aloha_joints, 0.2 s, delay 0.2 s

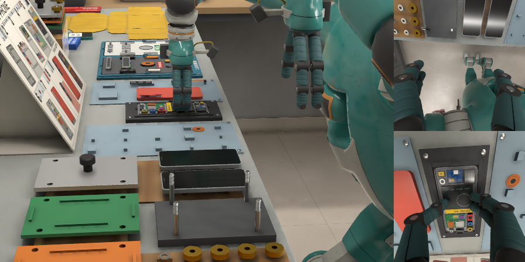R joints 116 80 -75 123 100 -86 -20, 443 -202 21, 1 1 -100, 1 100 1, 38, tips 0 -29 146, 12 27 146, -12 27 147. L joints 134 93 -52 134 -44 107 -8, 292 229 200, 0 0 -100, 0 -100 0, 126, tips 0 75 145, 12 -74 147, -12 -74 147. Torso joints 337. Base. Camera 561 1205 526, -10 -92 -38, -99 11 1
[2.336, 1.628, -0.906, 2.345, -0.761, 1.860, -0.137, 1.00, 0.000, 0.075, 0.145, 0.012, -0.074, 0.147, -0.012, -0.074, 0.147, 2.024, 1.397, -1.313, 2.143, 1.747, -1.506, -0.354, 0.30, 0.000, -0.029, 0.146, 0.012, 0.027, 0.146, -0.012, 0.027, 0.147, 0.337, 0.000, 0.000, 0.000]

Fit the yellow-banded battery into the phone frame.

[2.337, 1.624, -0.908, 2.340, -0.763, 1.863, -0.136, 1.00, 0.000, 0.075, 0.145, 0.012, -0.074, 0.147, -0.012, -0.074, 0.147, 2.010, 1.395, -1.319, 2.140, 1.738, -1.500, -0.359, 0.18, 0.000, -0.018, 0.144, 0.012, 0.020, 0.145, -0.012, 0.020, 0.145, 0.336, 0.000, 0.000, 0.000]
